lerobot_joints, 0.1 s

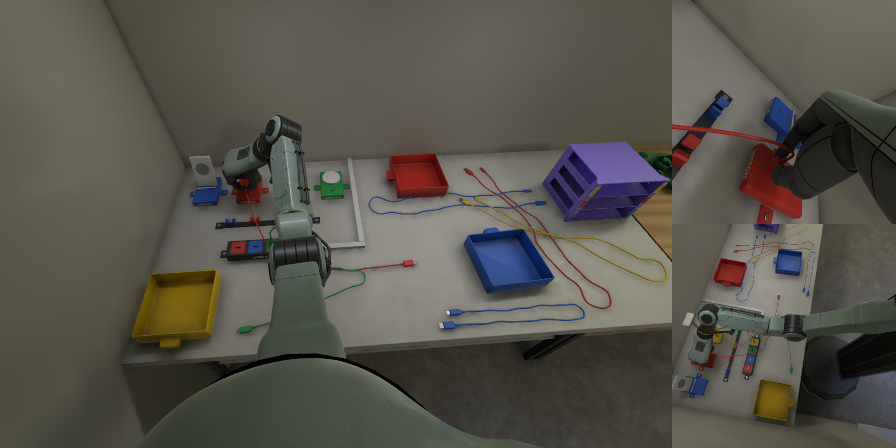R joints 8 49 56 40 -83 -80, 822 39 57, 25 3 -97, 32 94 11, 0, tips 18 44 148, 23 70 150, 8 54 75, -14 52 67. Torso joints 547. Base. Head -17 51. Camera 101 -22 721, 60 -18 -78, -29 -96 0
{"j1.pos": 7.7, "j2.pos": 48.7, "j3.pos": 55.6, "j4.pos": 39.9, "j5.pos": -82.9, "j6.pos": -80.1, "grip.pos": 0, "thumb_x.pos": 17.7, "thumb_y.pos": 43.5, "thumb_z.pos": 147.6, "index_x.pos": 23.0, "index_y.pos": 69.7, "index_z.pos": 149.9, "middle_x.pos": 8.5, "middle_y.pos": 53.7, "middle_z.pos": 75.4, "ring_x.pos": -13.7, "ring_y.pos": 52.0, "ring_z.pos": 67.4, "t1.pos": 546.5, "forward.pos": 0.0, "left.pos": 0.0, "turn_left.pos": 0.0, "pan.pos": -17.1, "tilt.pos": 51.5}

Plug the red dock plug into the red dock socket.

{"j1.pos": 7.5, "j2.pos": 47.2, "j3.pos": 57.5, "j4.pos": 38.9, "j5.pos": -81.7, "j6.pos": -77.6, "grip.pos": 0, "thumb_x.pos": 23.9, "thumb_y.pos": 64.5, "thumb_z.pos": 140.6, "index_x.pos": 25.5, "index_y.pos": 48.6, "index_z.pos": 141.7, "middle_x.pos": 8.2, "middle_y.pos": 53.7, "middle_z.pos": 75.7, "ring_x.pos": -13.7, "ring_y.pos": 52.1, "ring_z.pos": 67.3, "t1.pos": 546.3, "forward.pos": 0.1, "left.pos": 0.0, "turn_left.pos": 0.0, "pan.pos": -16.9, "tilt.pos": 51.5}
